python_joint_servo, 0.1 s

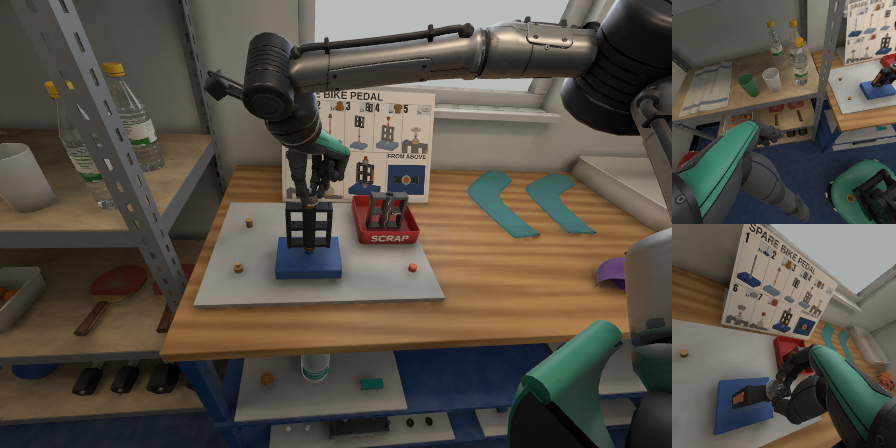R joints 134 41 -118 108 81 -96 117, 515 -211 1027, 0 1 -100, 54 -84 -1, 19, tips 14 28 124, 24 64 125, 6 61 125, -10 43 56, -22 41 51. L joints 93 71 -34 96 103 -115 32, 401 346 1209, -31 -28 -91, -95 13 29, 96, tips 15 12 123, 21 -106 124, 4 -106 125, -13 -107 122, -28 -104 102. Torso joints 227. Base. Head -28 32. Camera 143 -42 1289, 67 -40 -63, -47 -88 7
right.servo_j([2.338, 0.720, -2.065, 1.888, 1.421, -1.675, 2.037])
right.gripper.move(0.019)
right.move_thumb(0.014, 0.028, 0.124)
right.move_index(0.024, 0.064, 0.125)
right.move_middle(0.006, 0.061, 0.125)
right.move_ring(-0.010, 0.043, 0.056)
right.move_little(-0.022, 0.041, 0.051)
left.servo_j([1.616, 1.243, -0.597, 1.674, 1.794, -2.005, 0.561])
left.gripper.move(0.096)
left.move_thumb(0.015, 0.012, 0.123)
left.move_index(0.021, -0.106, 0.124)
left.move_middle(0.004, -0.106, 0.125)
left.move_ring(-0.013, -0.107, 0.122)
left.move_little(-0.028, -0.104, 0.102)
torso.move(0.227)
base.move(0.000, 0.000, 0.000)
head.move(-0.490, 0.551)

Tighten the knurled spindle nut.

right.servo_j([2.284, 0.567, -2.064, 1.677, 1.608, -1.865, 2.392])
right.gripper.move(0.004)
right.move_thumb(0.016, 0.038, 0.121)
right.move_index(0.023, 0.059, 0.124)
right.move_middle(0.006, 0.056, 0.123)
right.move_ring(-0.010, 0.043, 0.055)
right.move_little(-0.021, 0.041, 0.051)
left.servo_j([1.616, 1.243, -0.597, 1.674, 1.794, -2.006, 0.562])
base.move(0.000, 0.000, 0.001)
